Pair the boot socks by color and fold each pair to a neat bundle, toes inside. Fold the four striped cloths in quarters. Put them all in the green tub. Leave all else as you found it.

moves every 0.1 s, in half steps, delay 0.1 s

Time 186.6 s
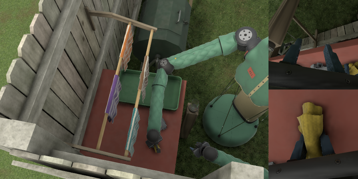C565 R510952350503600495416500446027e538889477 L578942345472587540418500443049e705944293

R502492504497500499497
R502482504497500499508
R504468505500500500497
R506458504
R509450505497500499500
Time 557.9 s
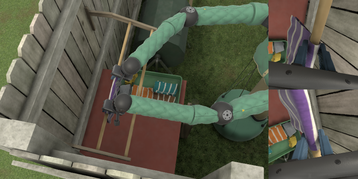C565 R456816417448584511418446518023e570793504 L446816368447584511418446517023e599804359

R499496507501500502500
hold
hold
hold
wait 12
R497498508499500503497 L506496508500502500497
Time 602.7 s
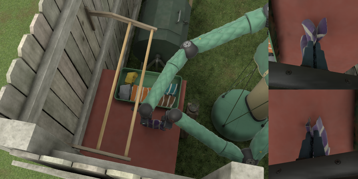C565 R492918387493600501520500598004e576853487 L524917380470595507480501402003e651892316

R442502551 L444504546497502495500
R448502553496502502500 L450502548494502496500
R450502554492500502500 L451504552493500499500
R453504560492500502500 L456504556491498500500
R455506563492500502500 L458506562491498500500
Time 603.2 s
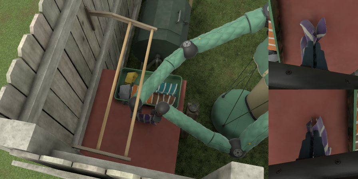C565 R477920399494600499521503598004e576851485 L509919392473596504479498402003e636889331

R463506566490500502500 L462506564491498500500
R469506561490500502500 L469508561491500500500e450482568
R481502544 L484502541494500501500
hold
L504496500
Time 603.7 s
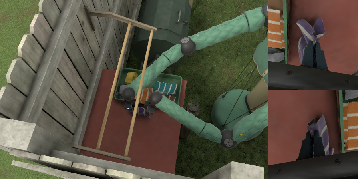C565 R468923412494600492521509597004e574852492 L500921405473596497480492402003e625886344

hold
hold
hold
hold
hold
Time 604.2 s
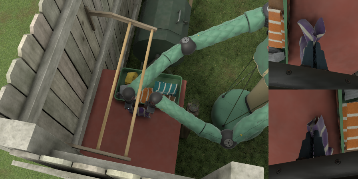C565 R468923412494600493521508597004e574852493 L500921405473596498480492402003e625886344

hold
hold
hold
hold
R504494503
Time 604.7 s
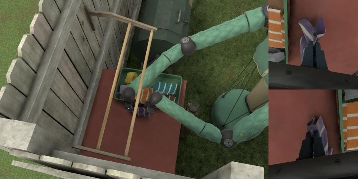C565 R468923412494600493521508597004e574852493 L500921405473596498480492402003e625886344

hold
hold
hold
hold
hold
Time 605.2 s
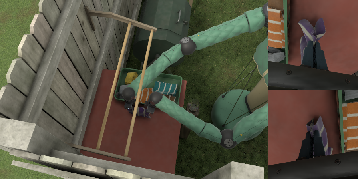C565 R468923412494600493521508597004e574852493 L500921405473596498480492402003e625886344

hold
hold
hold
hold
hold
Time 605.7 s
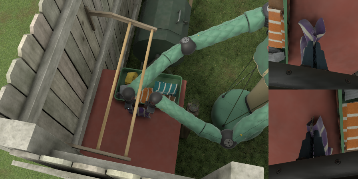C565 R468923412494600493521508597004e574852493 L500921405473596498480492402003e625886344

hold
R502508523491500504500 L503508521490498502500
R503520543482500509500e503542545 L503520543482498504500
R501526559476500509500e508556569 L503526558477496507500
R504518551475500507500 L505520553477496507500
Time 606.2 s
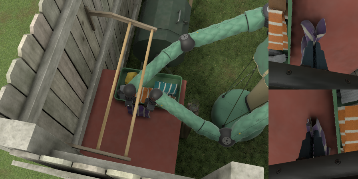C565 R468926417491598485520517596004e574856503 L500925410471595490481484403003e623886348

R508514545477500507500 L508514545477496507500
R510510540477500507500 L511508541478498504500
R511508537477500507500 L513506538479498503500
R512508539478500506500 L513508538479496503500
R512512539482498504500 L513512538482496504500
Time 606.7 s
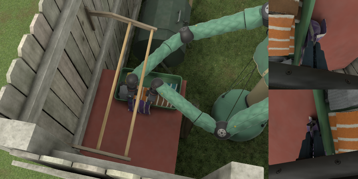C565 R469930429486593465519537591004e577867526 L501929421467590471485465408003e619886357

R512512541484500503500 L513514542486498502500
R514518540486500504500 L513518542487498501500
R512516541488500503500 L513518542487498501500
R514518540490500502500 L515518542489498501500e486498555
R515520542492500502500 L516520543492498502500e488498554
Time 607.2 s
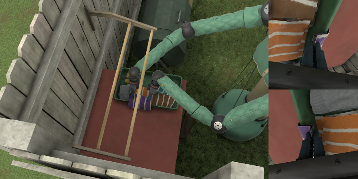C565 R472935440484588454518548586004e582875541 L503934433466585459487453413003e616887368

R514520544493500503500 L516518543492498502500
R514516540493500503500 L516518543494498501500
R513512538494500501500 L514514540494498501500
R511508532494500501500 L512510534
R510506531495500503500 L511506532496500500500
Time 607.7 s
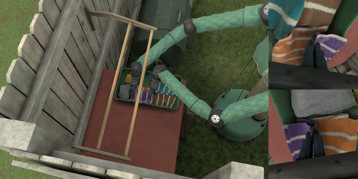C565 R474940451483584449517553583004e587880552 L506939444466582454489448416003e614888378

R510506531495498503500 L512504530496500500500
R510502526 L511500528495500503500
R510502526496500502500 L508500523496498502500
L507500514
hold
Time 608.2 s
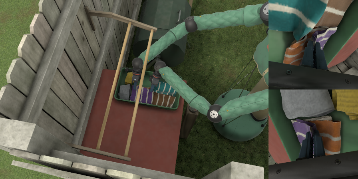C565 R476942459482582446516557581004e591883559 L507941451466580451490445417003e613889385

R503494496 L504496498
R504494498500500500500
hold
hold
R502496499
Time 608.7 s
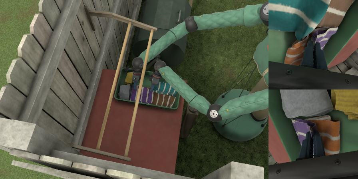C565 R476942458482582445516557581004e591883560 L507941451466580451490445417003e613889386

hold
L504496498498500501500
R502498499498500501500 L504500498
R503502501496500502510 L504502500496500500510
R503502501496500502507 L504502500497500499508
R503498501498500501518 L503496501498500501519
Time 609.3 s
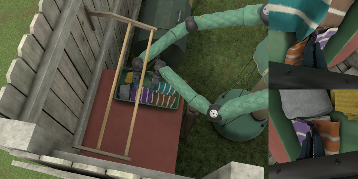C565 R476942459482581444516558580004e592883560 L507941452466579449490443418003e613889387

R504494498 L503494496
R504492498500500500512 L504492498500500500511
R507490506501500502500 L505492506
R512490516502502504500 L508490516501500502500
R516488524 L512490525
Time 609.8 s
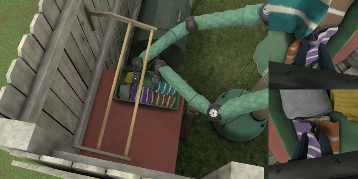C565 R476942459482581444515559579023e592884561 L508941452466579449490443419023e613889387

R518486525502502504503 L515488526501500502503
R516478521508502503500 L513482523508502503500
R516472515516502501500 L511474515516504501500e499498494
R513460505520502500500 L512464507521504501500
R517460503520502500505 L514458502521504501505
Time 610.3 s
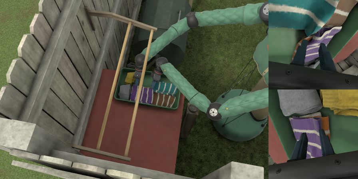C565 R480938465479583449515555582026e594881568 L510938458464581454490447416026e613889387

R524454500525500497500 L522456501526506499500
R534452497532500492504 L531454496531506494503
R543448489532502489500 L543452489532506494500
R555446481534502488503 L553448482533506495504
R564444472534502488500 L564444472533506495500e534526436
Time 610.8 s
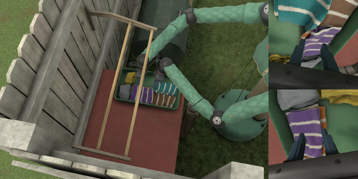C565 R486927465481594470518533593035e589871569 L516927458464590476485469406034e618893375

R566442467532502489500 L569446468532504494500e535524437
R546460476523500492500 L546462476520502495500e522516463
R522482490 L520484491
R505498502502500499500
L501498502500500500500
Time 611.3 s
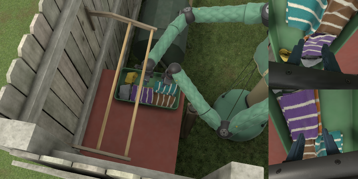C565 R499917460488599492521510597038e584864565 L529916453466594497481490402038e625899362

R502496499
L505496496
hold
R504496494
R504496494 L505498496
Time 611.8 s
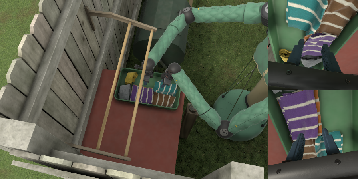C565 R498917460488599492521511597038e584864565 L529916453466594497481490402038e626899362

R503496492 L504498494
hold
hold
R506494499500500500503 L506496499499504498500
R519490509502500499500 L521496497496516497500
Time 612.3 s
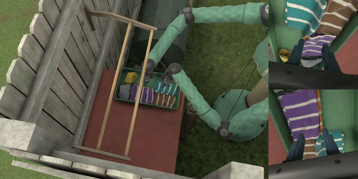C565 R498917459488599492521511597038e583864564 L529917453466594497481490402038e626899361

R534486520503500501505 L535498495493528494503
R542484522504500503500 L540498492492534493500
R542484524 L540498492492536493500
R540486523504500500500 L540500492492538493500
R537486522504500500505 L539500495492538493500
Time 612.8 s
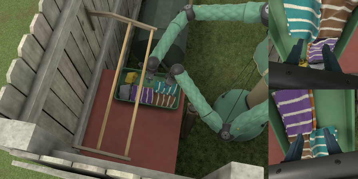C565 R506914464486599494521509597043e586863571 L536917452470595499458486410041e627897355

R536486521 L536500492492538493500
R536486521503500501500 L535500495492538493503
R536486521504500500500 L535500495491538491500
R536486521504502500503 L533500495492536493500
R533486518 L531502496493536494500
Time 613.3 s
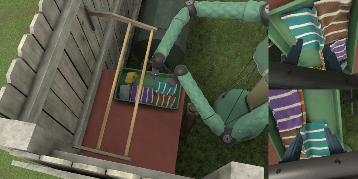C565 R515912470486599497521506598048e589862579 L545918451477597501429484431044e628894349

R532486516502500499500 L529502495495534494500
R531486519 L529504495495534494500
R530488517502500499503 L529508495495534494500
R530488517503500501500 L527510496496534495500
R530486517504500500500 L527510496496534495500
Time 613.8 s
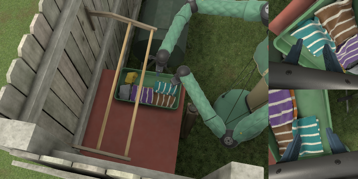C565 R522909475486599499521504598054e593860586 L553919450483599502411486457044e628891344

R529488515 L527514496495534494500e496486491
R529488515502500499503 L525514497495534494500
R529488515502500499500 L522516496495534494500
R527488514 L523518498497534495500
R526490512502500499500 L523520498497534495500
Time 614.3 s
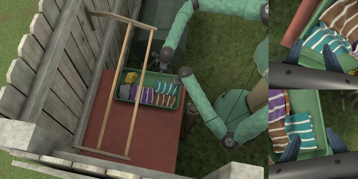C565 R528907480486599501521502598057e596859591 L558923450488599502402489484044e628888341

R524490513502500499503 L521520497496534495500
R524490513504500498500 L519520498495534494500
R521490512 L517520499495532494500
R514492507 L511512499496520497500
hold
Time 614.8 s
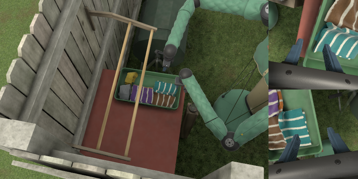C565 R534905484487599503521500598060e598858595 L563930450495600501402494518044e628887339

hold
L503496496
R504498498
hold
R503498501 L502498499
R501500502 L500498500
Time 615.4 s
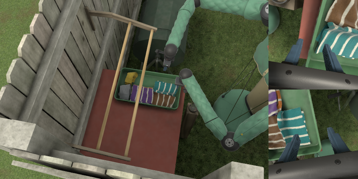C565 R535905484487599503521500598060e598858596 L564930449495600501402495521044e628886339

R503500501
hold
hold
hold
L515514504501500497511
R502496499 L528530507499500494520
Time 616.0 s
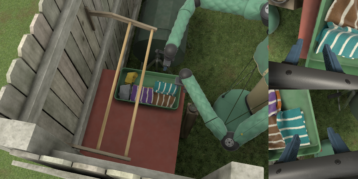C565 R535905485487599503521500598060e599858596 L563930450495600501402495521044e628886339

L528540509498500492500
L520540506499500494500
L513544505
L508548503
L504546503
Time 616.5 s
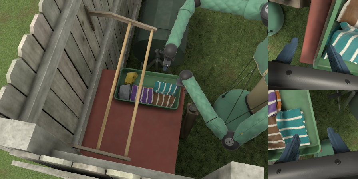C565 R535905485487599503521500598060e599858596 L568941452500600500402500521064e630891341

L504540503
L503526501
L502516499
L501510497
L504506498
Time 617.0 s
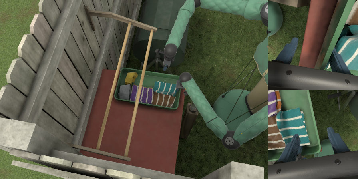C565 R535905485487599503521500598060e599858596 L568950452500600500402500521064e632895343

hold
hold
hold
L504500503
L504500509
L506498513
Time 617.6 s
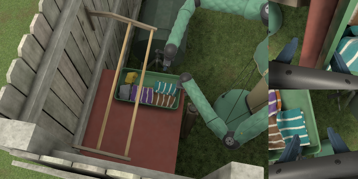C565 R535905485487599503521500598060e599858596 L568951453499600500402499521064e632895343

L508498512
L508500512
L506500513
L506498513
L506498513
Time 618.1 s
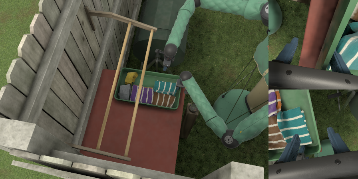C565 R535905485487599503521500598060e599858596 L569951456499600500402499521064e631896345

L508500512
L507500510
L507498510
L505498511
L506500513
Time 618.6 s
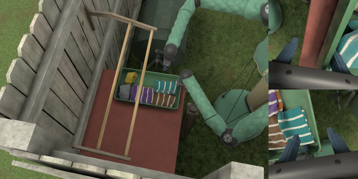C565 R535905485487599503521500598060e599858596 L570951459499600500402499521064e630897348

L506500513
L506498513
L505498511
L505500506
hold
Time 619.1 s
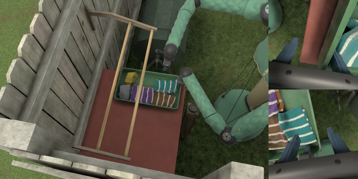C565 R535905485487599503521500598060e599858596 L570951462500600500402500521064e630897350

hold
hold
L502484499
L504468498
L502456499
L504454498
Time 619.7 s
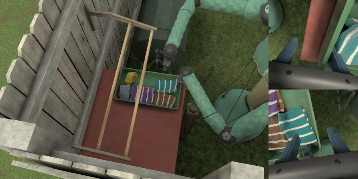C565 R535905485487599503521500598060e599858596 L571948463500600500402500521064e629897350

L501450497
L500448496
L499448494
L500454491
L494460487
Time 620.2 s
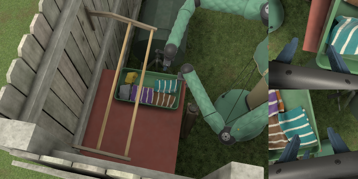C565 R535905485487599503521500598060e599858596 L571937463500600500402500521064e626892349

L490468483e487478495
L482476475
L478484468
L485490478
L496494491
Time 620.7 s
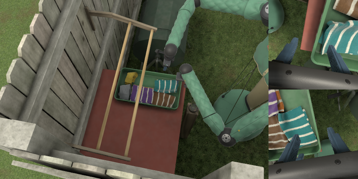C565 R535905485487599503521500598060e599858596 L567929457500600500402500521064e625888346

hold
hold
hold
R472516506 L494500516499500498494
R443536516 L488500535498500496488
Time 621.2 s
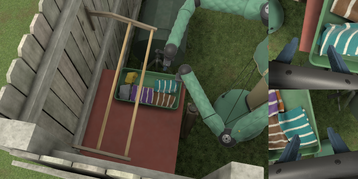C565 R535905485487599503521500598060e599858596 L566929456500600500402500521064e625887345

R431544522 L483504543497500495500
R437540521 L482506542500500496494
R450530515 L486506535500500496500
R460522510 L489506529498500496496
R474512506 L493510523499500498500
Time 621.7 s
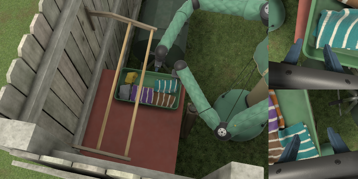C565 R519916489487599503521500598060e597860593 L561931466504600499402504521046e620887356

R482508504 L492516521501500497497
L491524519501500497500
L493528519499500498497
R502498499 L494534516499500498500
L496534511499500498500
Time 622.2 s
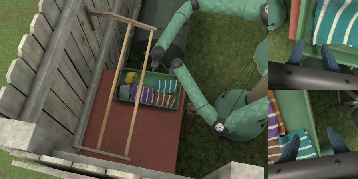C565 R515918491487599503521500598060e597861591 L558936471507600499402507521036e618889363

L500522504499500498500
hold
L502496499
hold
hold
hold
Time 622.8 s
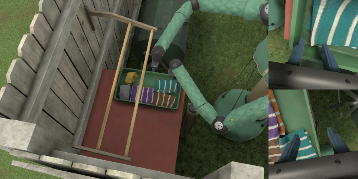C565 R514918491487599503521500598060e597861591 L557942474509600498403509521036e618890366

hold
R501494497
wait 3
L503512496
L505524496
L505530497
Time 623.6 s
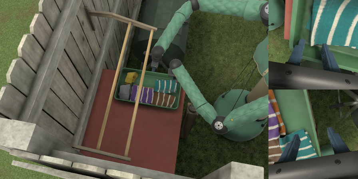C565 R514918490487599503521500598060e597861591 L557942474509600498403509521036e618891366

L504524498
L504520498
L503516496
L502510499
L502506499
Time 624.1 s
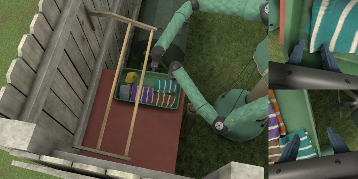C565 R514918490487599503521500598060e597861591 L558949473509600498403509521036e620893367

hold
hold
L502500499500500500493
hold
L504500498
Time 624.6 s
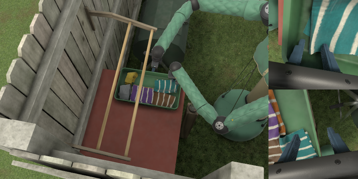C565 R514918490487599503521500598060e597861591 L557950473508600498403508521030e620893367

hold
R504496498
L504500498502500499492
hold
hold
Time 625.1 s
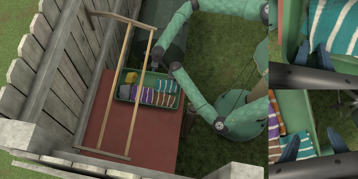C565 R514918491487599503521500598060e597861591 L557950473508600499403508521021e620894367

L504500498
L504500498500500500490
L505500497500500500490
hold
hold
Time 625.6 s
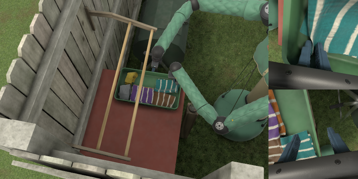C565 R514918491487599503521500598060e597861591 L558950473508600499402508521012e620894366

L504500498499500498495
hold
hold
hold
L504500498
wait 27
L504500498
hold
hold
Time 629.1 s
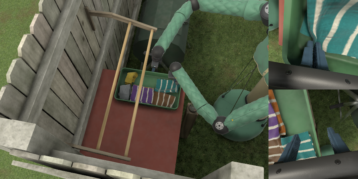C565 R514918491487599503521500598060e597861591 L558950473509600498403509521005e620894367

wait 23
L504488498504502500500
L501476497506502499500
L498470496508500498495
L498470496508500498500
L498472496508502498500
L498474496508502498500
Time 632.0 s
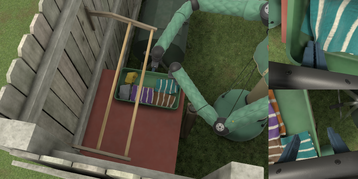C565 R514918490487599503521500598060e597861591 L557946473510599503403509522002e621893364

L497476495508502498500
L498478490508504498500
L497480488508504498500
L496480486508504498500
L498482486508504498500
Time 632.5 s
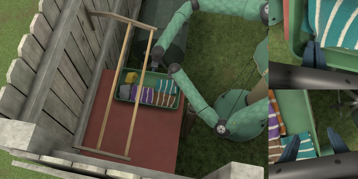C565 R514918491487599503521500598060e597861591 L556940471511599510404508525002e621893361

L498484486509504500500
L499490489506504499500
hold
hold
hold
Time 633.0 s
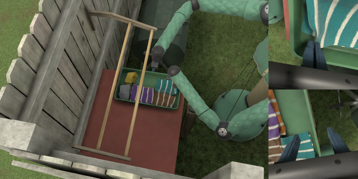C565 R514918490487599503521500598060e597861591 L555938469512598515404508528002e623892358

hold
L503502492498502501500
L501510484495504503500
L500514482495504503500
L502512486495504503500
L504514489495506503500
